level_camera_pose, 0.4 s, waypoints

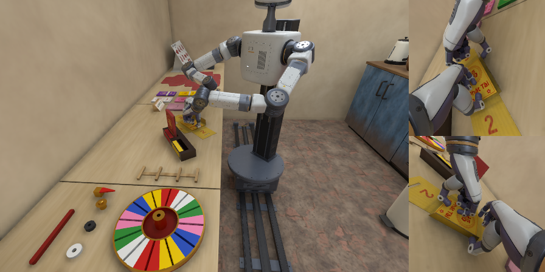R -97 501 991, -24 95 -19, -75 -31 -59, 37, tips 16 10 113, 15 82 114, 6 43 74, -10 40 66, -22 39 59. L -72 523 915, 1 100 -4, 61 -4 -79, 11, tips 17 -28 107, 17 -66 107, 6 -43 74, -10 -40 66, -21 -40 60. Base. Camera 525, -2 54 84, 100 4 0
R476625498476595481425469441037t500500500i500500500m500500500r500500500l500500500 L482631479501600496561496421011t500500500i500500500m500500500r500500500l500500500 B500500500

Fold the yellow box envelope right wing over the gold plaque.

R472624495476595481425469441036t499501499 L482635478503600494562493421017i497488507m500499500
